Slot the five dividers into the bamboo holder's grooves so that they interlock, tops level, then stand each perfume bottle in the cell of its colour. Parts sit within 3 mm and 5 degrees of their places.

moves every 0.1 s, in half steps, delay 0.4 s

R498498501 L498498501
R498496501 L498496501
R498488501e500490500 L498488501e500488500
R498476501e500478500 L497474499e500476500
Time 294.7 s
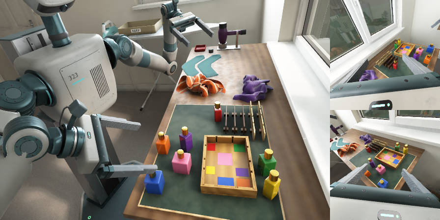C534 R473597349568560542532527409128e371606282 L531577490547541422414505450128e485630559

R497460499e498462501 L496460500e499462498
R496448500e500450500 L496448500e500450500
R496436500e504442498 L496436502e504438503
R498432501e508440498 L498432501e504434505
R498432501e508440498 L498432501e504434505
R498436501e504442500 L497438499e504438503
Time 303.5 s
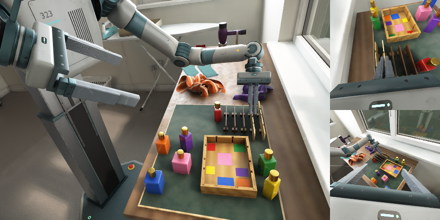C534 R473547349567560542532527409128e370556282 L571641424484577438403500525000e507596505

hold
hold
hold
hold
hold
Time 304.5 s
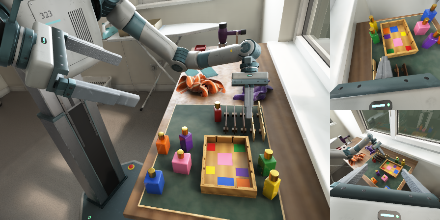C534 R473547349567560542532528409128e370556282 L562634409484576437403500524000e504600499

L543524566500502500500
L552530579500502500512
L550528580e517480521
L540524565
L525518543
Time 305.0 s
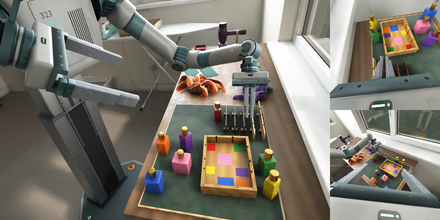C534 R473547349567560543532528409128e370556282 L564635411484576437403500524007e505599500

L514514524
L505508511
hold
hold
hold
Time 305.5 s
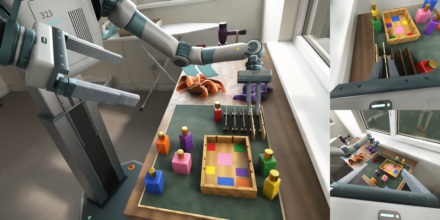C534 R473547349567560542532527409128e370556282 L573640425483576437403499525019e508596505

hold
hold
hold
hold
hold
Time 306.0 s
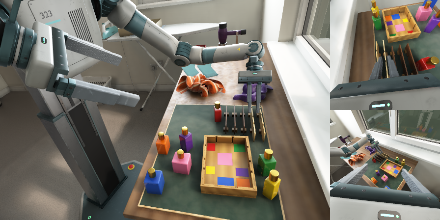C534 R473547349567560542532527409128e370556282 L574641426484576438403500525019e508595505

hold
L496514502
L495530503500502500500
L495542503
L496542502
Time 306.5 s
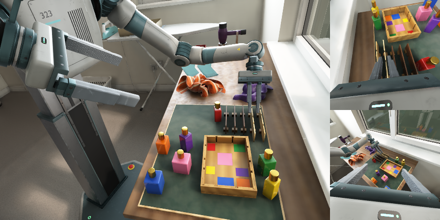C534 R473547349567560542532528409128e370556282 L573642426484576438403500525019e508595505

L498530501
L498516501
hold
L498500501499500498481
hold
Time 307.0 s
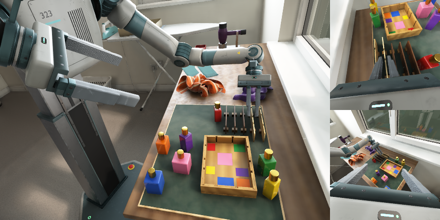C534 R473547349567560542532527409128e370556282 L573647427483576438403499526019e507596504

hold
hold
L499494503
L498478501
L496456497
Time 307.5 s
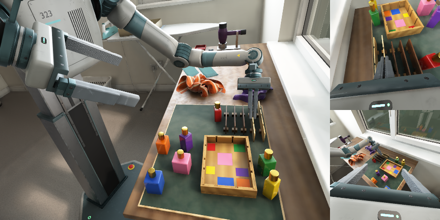C534 R473547349567560542532527409128e370556282 L573649427483576438403500526003e507597504

L482434477500498500500e503498496
L467424454e498504487
L449432427e491514473
L438446408500498500500e490520460
L433462397e485524451
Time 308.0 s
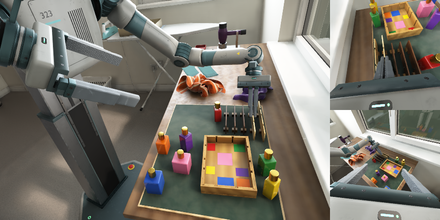C534 R473547349567560542532528409128e370556282 L573646426484576438403500526003e507596505

L430472392498498501500e482524444
L429482390498498501500e479524439
L426488389498498501500e477524433
L426494389500496500500e476524432
L426498389e475522430
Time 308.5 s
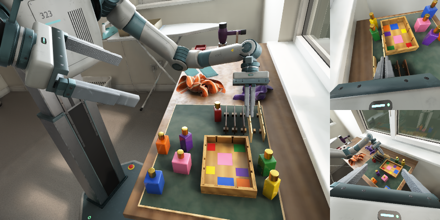C534 R473547349567560542532528409128e370556282 L563634410485577438403500524003e505599500

L428504393e472520429
L433510399498498501500e471518432
L445518418e472516442
L458522440
L475522466
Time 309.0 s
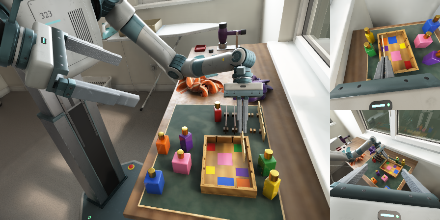C534 R473547349567560542532528409128e370556282 L548633387486577438403500522003e500604488

L488518484
L496512495
L498506501
hold
hold
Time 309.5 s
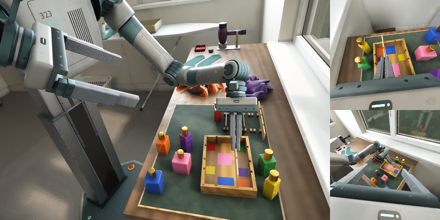C534 R473547349567560543532528410128e370556282 L539637373486576437402499522003e495607477

hold
hold
hold
L500498504
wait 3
L499500503499498498500
L499502503
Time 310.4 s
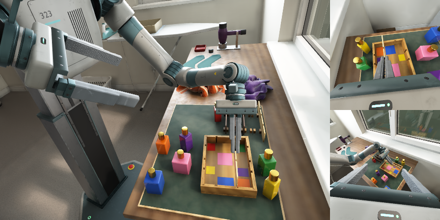C534 R473547349567560543532528409128e370556282 L539638372486576437402500522003e495608477

L499508503
L499516503
L499528503
L499536503
L500542504
L500542504
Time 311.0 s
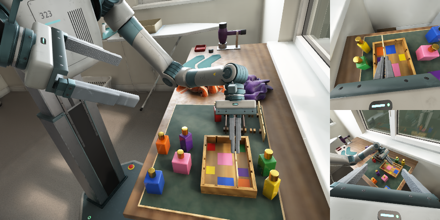C534 R473547349567560543532528410128e370556282 L539639372487576437402500521003e494608477

L500534504
L500524504
hold
hold
hold
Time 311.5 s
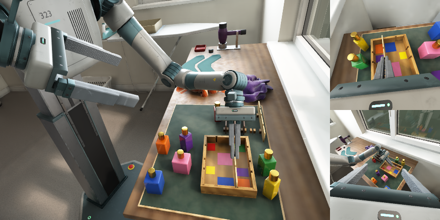C534 R473547349568560543532528409128e370556282 L539646372487576437402500521003e493609478

hold
L502506504501500502517
hold
L501502502500500500500
hold
L498492501
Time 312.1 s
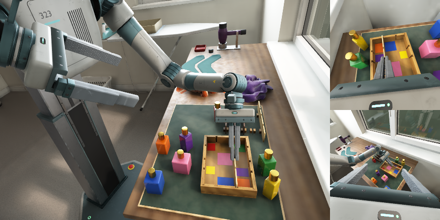C534 R473547349568560543532528409128e370556282 L539648372487576436402500521003e492610478

L499480503e501498493
L499466503
L499468503
hold
hold
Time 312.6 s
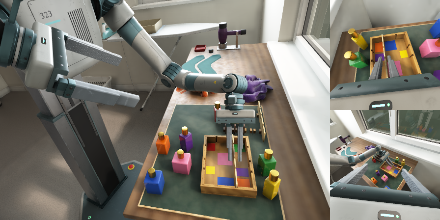C534 R473547349567560543532528410128e370556282 L539649372486576437402500521020e492610478

hold
hold
L499464503
L501434502500498500500
L508414507502488499500e516490497
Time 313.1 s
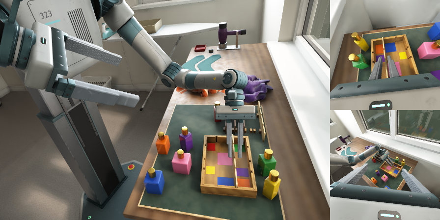C534 R473547349567560543532528410128e370556282 L539644373487576437402500521020e493609478

L513420514502476499500e506496499
L521440521504464500500e492506502
L527462525504456500500
L532480529504452500500
L533490531504450500500
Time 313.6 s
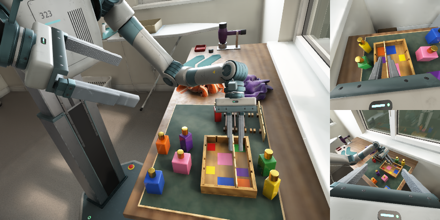C534 R473547349567560543532528410128e370556282 L540635373489577437402500517020e495608478

L533494531504448500500
L533496531504448500500e469518491
L534498533504448500500e468516484
L532500534505448502500e472514483
L530500534505448502500e490506498
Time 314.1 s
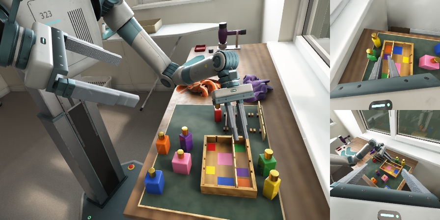C534 R473547349567560543532528410128e370556282 L546629378508579439401500486020e492610479

L531500536505448502500e511496514
L531502536505448502500e527486525
L531504536505450502500e532482525
L530504534504450503500e537478522
L528504535504450503500e558466532
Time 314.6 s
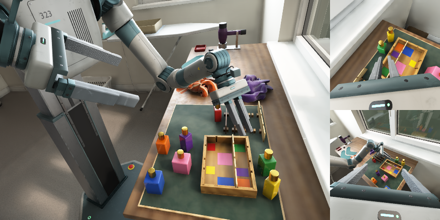C534 R473547349567560543532528410128e370556282 L552629384528581448412500452020e486613477

L529504537504448503500e575450541
L530504539504448503500e585440539
L529506542502448504500e579438531
L528506540501448506500e570444515
L526506541501448506500e557450503
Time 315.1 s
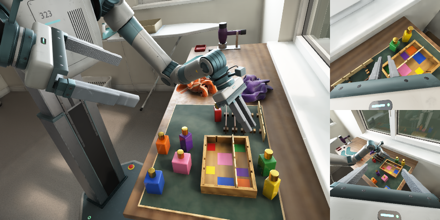C534 R473547349567560543532528410128e370556282 L558630391542583464435500424020e492610483

L525506537501448506500e548456493
L523506538503448505500e538462486
L523506538502448504500e530470479
L523506538500448504500e527472478
L522506536500450504500e530468479
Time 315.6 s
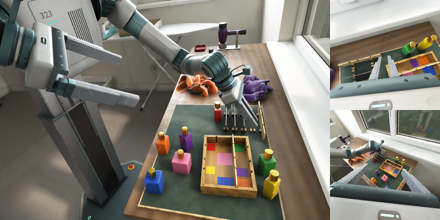C534 R473547349567560542532528409128e370556282 L564631398550585482466500406020e507599489

L522506536500450504500e535460481
L522506536500448504500e540454481
L522508536498448505500e540452481
L520508537498448505500e538452482
L520508537498450505500e536452483
